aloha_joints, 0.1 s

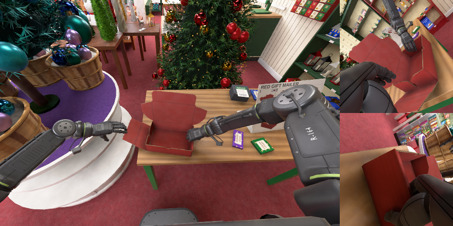R joints 89 31 -147 85 24 18 19, 493 -145 34, 33 7 -94, -20 98 0, 2, tips 15 29 104, 17 46 106, 3 41 105, -10 37 101, -22 40 91. L joints 14 59 -26 101 105 -51 -72, 467 240 152, 22 -26 -94, -26 92 -31, 81, tips 13 11 103, 17 -89 104, 4 -90 105, -10 -92 101, -24 -89 85. Torso joints 801. Base. Head -3 49. Camera 132 -3 688, 66 -3 -75, -5 -100 0
[0.240, 1.030, -0.460, 1.763, 1.840, -0.887, -1.251, 1.00, 0.013, 0.011, 0.103, 0.017, -0.089, 0.104, 0.004, -0.090, 0.105, -0.010, -0.092, 0.101, -0.024, -0.089, 0.085, 1.545, 0.545, -2.564, 1.479, 0.427, 0.310, 0.336, 0.02, 0.015, 0.029, 0.104, 0.017, 0.046, 0.106, 0.003, 0.041, 0.105, -0.010, 0.037, 0.101, -0.022, 0.040, 0.091, 0.801, 0.000, 0.000, 0.000, -0.048, 0.850]

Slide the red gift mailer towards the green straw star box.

[0.242, 1.028, -0.463, 1.764, 1.836, -0.885, -1.248, 0.94, 0.013, 0.001, 0.104, 0.017, -0.080, 0.105, 0.004, -0.084, 0.105, -0.010, -0.085, 0.102, -0.024, -0.084, 0.088, 1.544, 0.549, -2.566, 1.476, 0.424, 0.316, 0.333, 0.00, 0.011, 0.067, 0.081, 0.015, 0.019, 0.091, 0.005, 0.028, 0.096, -0.008, 0.032, 0.099, -0.022, 0.040, 0.091, 0.801, 0.000, 0.000, 0.000, -0.048, 0.850]
